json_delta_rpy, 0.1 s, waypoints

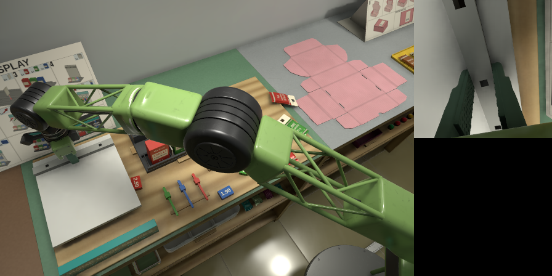R 1154 61 50, 0 0 -100, 77 -64 0, 24. Base. Camera 646 336 806, 17 -55 -82, -93 -35 5

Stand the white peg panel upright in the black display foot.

{"arm": {"position": {"x": -2.3, "y": -3.4, "z": 32.5}, "rotation": {"roll": 0.2, "pitch": 0.0, "yaw": 0.0}, "grip": 0.00}, "base": {"forward": -0.2, "left": -0.2, "turn_left": 0.0}}
